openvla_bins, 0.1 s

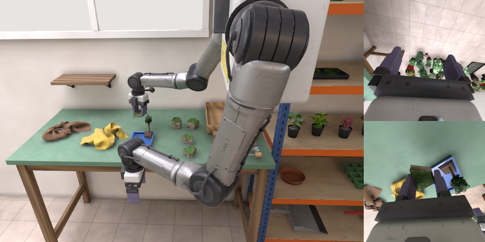R -224 -51 1388, 2 89 46, 88 20 -43, 42. L -164 252 948, 2 89 46, -7 46 -89, 94. Base. Camera 710, -2 -89 -46

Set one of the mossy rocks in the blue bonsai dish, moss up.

124 137 111 127 112 119 73 128 128 128 128 128 128 255 128 128 128
